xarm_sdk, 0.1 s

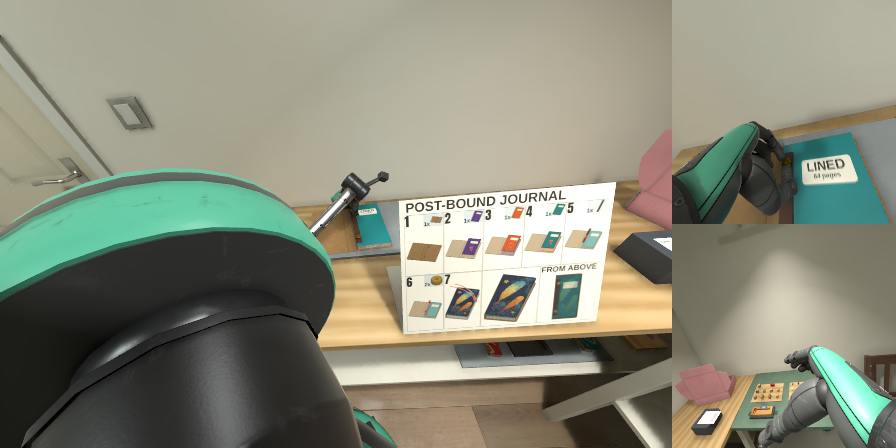R 379 -427 568, 67 43 -60, 67 -71 24, 96, tips 15 -12 123, 21 106 124, 4 106 125, -13 107 122, -28 104 102. L 444 614 26, 15 6 -99, -11 -99 -8, 2, tips 20 -34 106, 18 -58 108, 6 -43 65, -10 -41 57, -22 -41 52. Base. Head 58 38. Camera 87 73 533, 36 67 -65, 84 -53 -8
right.set_servo_cartesian([378.7, -427.4, 568.4, 158.1, -49.9, 60.5])
right.set_gripper_position(850)
right.move_thumb(14.9, -12.0, 123.1)
right.move_index(21.1, 105.6, 124.2)
right.move_middle(3.9, 106.3, 125.3)
right.move_ring(-12.5, 106.7, 121.6)
right.move_little(-28.1, 104.4, 102.2)
left.set_servo_cartesian([443.9, 614.2, 25.8, -175.5, -8.2, -6.9])
left.set_gripper_position(17)
left.move_thumb(20.2, -33.7, 106.4)
left.move_index(18.3, -57.9, 107.7)
left.move_middle(6.1, -43.4, 64.6)
left.move_ring(-9.9, -41.1, 57.3)
left.move_little(-21.6, -40.9, 52.2)
base.move(0.0, 0.0, 0.0)
head.move(57.9, 38.0)

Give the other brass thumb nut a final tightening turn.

right.set_servo_cartesian([379.6, -426.9, 568.4, 158.2, -49.9, 60.4])
left.set_servo_cartesian([445.3, 614.1, 23.5, -176.0, -8.0, -12.8])
left.set_gripper_position(0)
left.move_thumb(19.5, -50.4, 96.8)
left.move_index(21.5, -42.2, 98.3)
left.move_middle(6.1, -44.4, 63.0)
left.move_ring(-10.0, -41.3, 56.9)
left.move_little(-21.3, -40.9, 52.1)
base.move(0.1, 0.0, 0.0)
head.move(57.8, 37.9)
